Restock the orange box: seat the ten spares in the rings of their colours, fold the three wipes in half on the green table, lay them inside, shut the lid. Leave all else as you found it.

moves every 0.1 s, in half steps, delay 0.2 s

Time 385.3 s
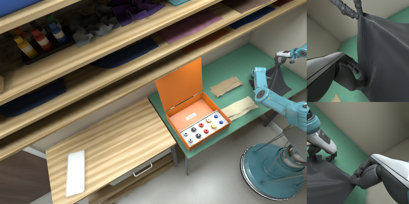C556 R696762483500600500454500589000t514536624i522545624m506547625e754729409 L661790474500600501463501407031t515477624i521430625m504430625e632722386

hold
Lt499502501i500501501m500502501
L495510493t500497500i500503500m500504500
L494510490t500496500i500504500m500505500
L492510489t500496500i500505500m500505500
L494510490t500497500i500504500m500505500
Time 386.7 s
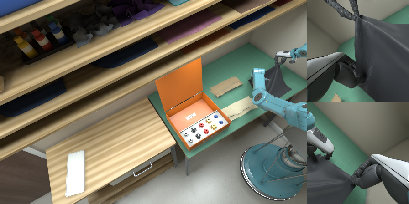C556 R696762483500600500454500589000t514536624i522545624m506547625e754729409 L660790471501600501462501408008t515465624i522439627m504445625e628725382

Lt500496500i499510498m500506499
L495512491t500496500i499511497m500505500
Lt500496500i500511497
Lt500495500
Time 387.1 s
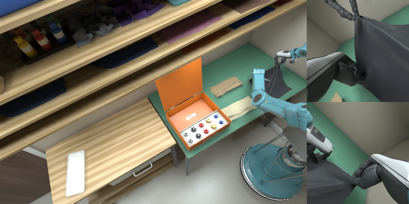C556 R696762483500600500454500589000t514536624i522545624m506547625e754729409 L659790470501600501462502408000t516461624i521444627m504451625e627726381

Lt500495499i499506498m500503499
Lt501485494i498513495m501506496
Lt502477490i497519492m501509495
Lt502475489i497520492m501509495
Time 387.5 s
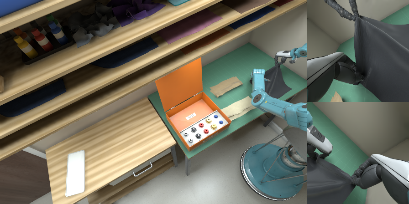C556 R696762483500600500454500589000t514536624i522545624m506547625e754729409 L659790470500600501462501408000t516460625i522447627m504452626e627726381

hold
hold
Lm500509495
R502500501 L495506496497498501500
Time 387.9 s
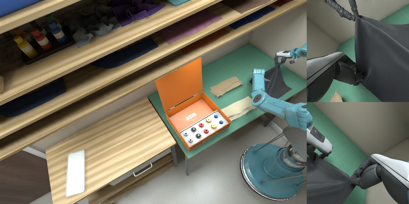C556 R696762483500600500454500589000t514536624i522545624m506547625e754729409 L659790470500600501462501408000t516459625i524450626m505453626e627726381

R504502497502500501500 L493500492497492501500
R504502491504502502500 L489488490500486500500
R505502485504502502500 L486476487500478500500
R506502483504500502500 L487468485500474500500
